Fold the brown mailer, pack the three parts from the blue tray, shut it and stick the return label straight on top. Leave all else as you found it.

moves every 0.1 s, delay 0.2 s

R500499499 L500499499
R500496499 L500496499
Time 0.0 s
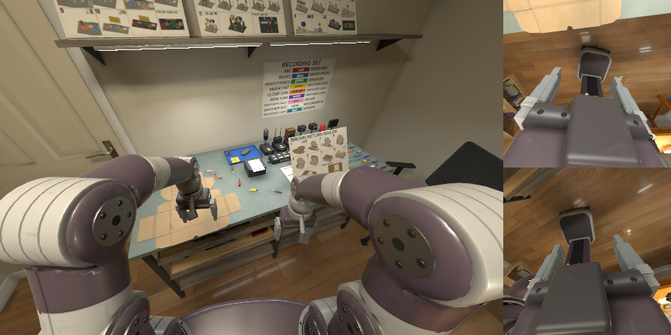C540 R535638324501600500600499509094e544538269 L455633337500600501600500509094e452542276 E495540

R500489499e500491499 L500489499e500491499
R500482499e500482500 L500481499e500482500
R500478499e500478501 L500478499e500478501
R500480499e500479501 L500480499e500479501
R500485499e500483502 L500485499e500483501
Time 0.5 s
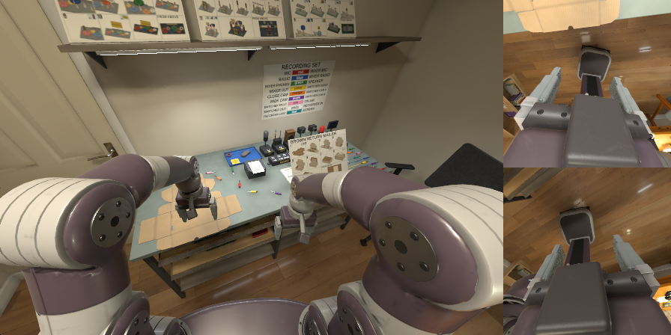C540 R535637324501600500600499509094e544538269 L455632337500600501600500509094e452542276 E495540

hold
hold
hold
hold
hold
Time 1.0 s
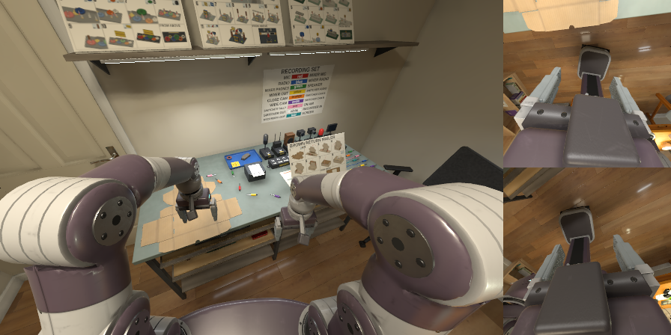C540 R535638324501600500600499509094e544538269 L455633337500600501600500509094e452542276 E495540

B501501502
B508506509
B519515522
B530524535
B539531545
L495502505 B544536552
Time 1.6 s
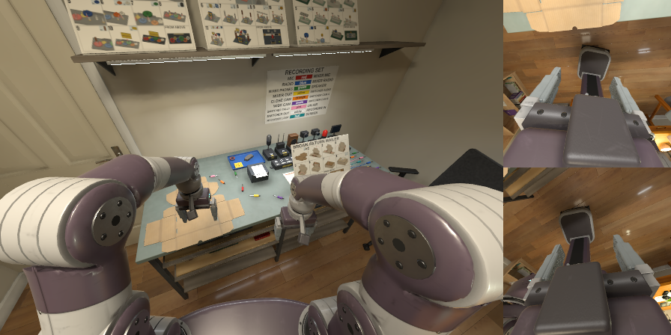C540 R534637325500600501600500509094e542538271 L454632337499600501600501509094e450542278 E495540

B546538555
B545537554
B540533548
B532526538
B521517525
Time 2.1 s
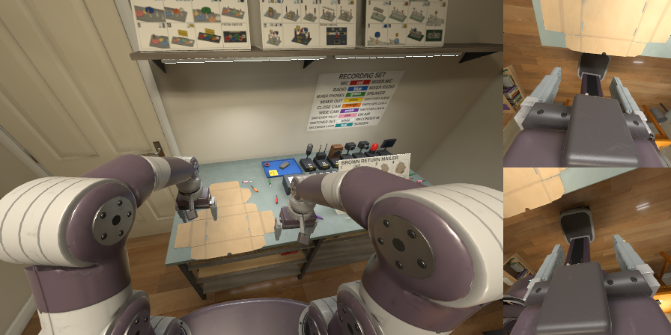C541 R535638324501600500600499509094e545538268 L455633337500600501600500509094e453542275 E495540

B510508512
hold
hold
hold
hold
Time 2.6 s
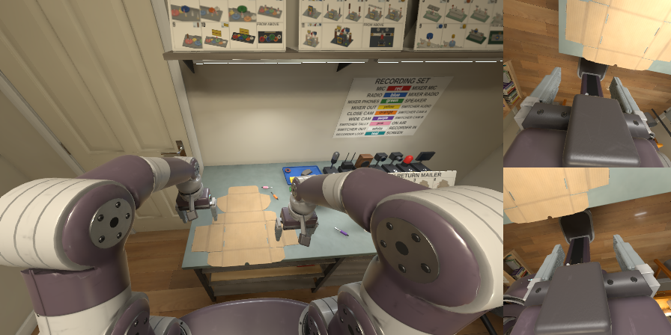C541 R536637323501600500600499509094e545538268 L455633336500600501600500509094e453542275 E495540

hold
hold
hold
hold
R501509502500500501460 L500510498500500499460
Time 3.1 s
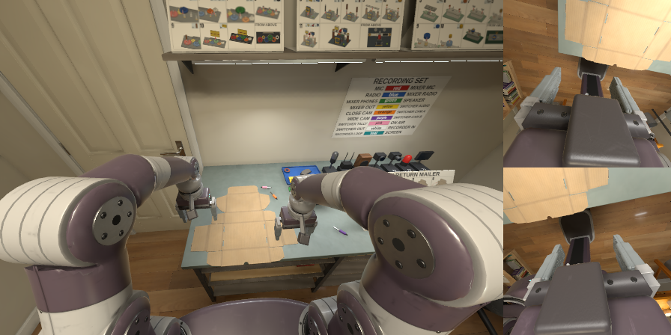C540 R535638324501600500600499509094e544538269 L455633337500600501600500509094e453542276 E495540

R500520506500500502460 L499522497500500498460
R500531510500500503460 L498534497500500497460
R500538512500500503500 L498542496500500497484
R501543513500501502500 L498547494
R501545513501501502500 L497549493501500498500
